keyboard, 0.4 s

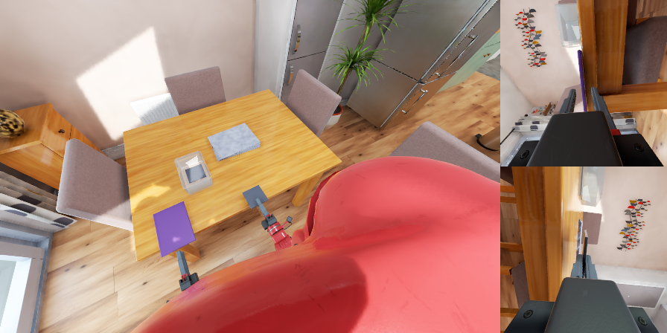R 40 791 329, -48 3 88, -1 -100 2, 4. L -309 831 96, -47 -1 88, 0 100 0, 30. Camera 834, 0 82 57, 100 0 0

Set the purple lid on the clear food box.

R> a55 r66 w10 k4 l2 x4
